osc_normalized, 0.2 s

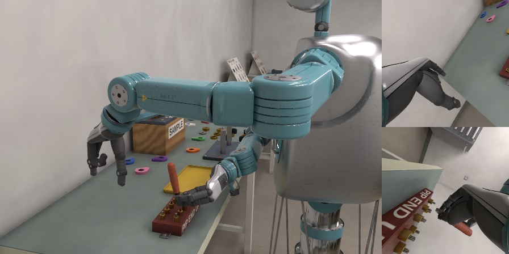R 359 268 81, 89 36 -29, -36 93 4, 4, tips 14 37 124, 20 55 125, 3 56 125. L 461 454 207, 0 0 -100, -95 32 0, 51, tips 15 -1 125, 15 -92 125, 6 -44 74. Base. Camera 30 1143 517, 32 -92 -25, -94 -33 0

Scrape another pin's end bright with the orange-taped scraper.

[0.005, -0.043, -0.012, 0.000, 0.000, 0.000, 1.00, 0.000, 0.000, 0.000, 0.000, 0.000, 0.000, 0.000, 0.000, 0.000, 0.000, 0.000, 0.000, 0.000, 0.000, 0.000, -0.07, 0.000, 0.000, 0.000, 0.000, 0.000, 0.000, 0.000, 0.000, 0.000, 0.000, 0.000, 0.000]
